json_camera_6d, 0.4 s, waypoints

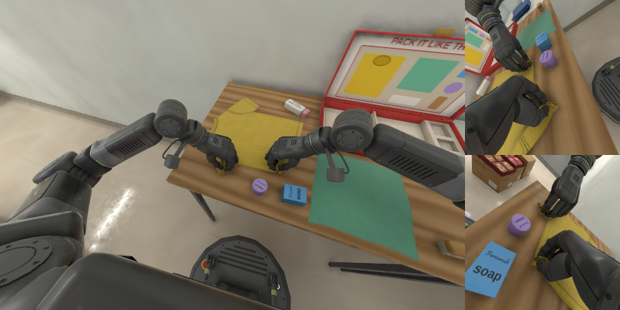R 149 41 498, 3 55 84, -95 -25 20, 1, tips 16 43 121, 21 59 123, 4 60 123, -12 61 122, -28 63 109. L -30 40 507, 4 55 83, -100 -3 7, 1, tips 16 -41 122, 21 -57 124, 4 -58 123, -12 -58 122, -28 -60 109. Base. Camera 456, -4 -56 -83
{"right": {"position": [0.149, 0.041, 0.498], "rotation": [-0.320, 0.798, -0.511, -0.947, -0.250, 0.202], "gripper": 0.001, "thumb": [0.016, 0.043, 0.121], "index": [0.021, 0.059, 0.123], "middle": [0.004, 0.060, 0.123], "ring": [-0.012, 0.061, 0.122], "little": [-0.028, 0.063, 0.109]}, "left": {"position": [-0.030, 0.040, 0.507], "rotation": [-0.066, 0.833, -0.550, -0.997, -0.033, 0.070], "gripper": 0.001, "thumb": [0.016, -0.041, 0.122], "index": [0.021, -0.057, 0.124], "middle": [0.004, -0.058, 0.123], "ring": [-0.012, -0.058, 0.122], "little": [-0.028, -0.060, 0.109]}, "base": [0.000, 0.000, 0.000]}

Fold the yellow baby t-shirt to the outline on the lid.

{"right": {"position": [0.146, 0.042, 0.501], "rotation": [-0.318, 0.798, -0.512, -0.947, -0.247, 0.203], "gripper": 0.000, "thumb": [0.018, 0.062, 0.112], "index": [0.020, 0.047, 0.119], "middle": [0.004, 0.056, 0.122], "ring": [-0.012, 0.058, 0.122], "little": [-0.028, 0.060, 0.109]}, "left": {"position": [-0.026, 0.042, 0.509], "rotation": [-0.067, 0.831, -0.551, -0.997, -0.036, 0.067], "gripper": 0.000, "thumb": [0.018, -0.063, 0.112], "index": [0.020, -0.044, 0.119], "middle": [0.004, -0.052, 0.121], "ring": [-0.012, -0.056, 0.122], "little": [-0.028, -0.057, 0.109]}, "base": [0.000, 0.000, 0.000]}
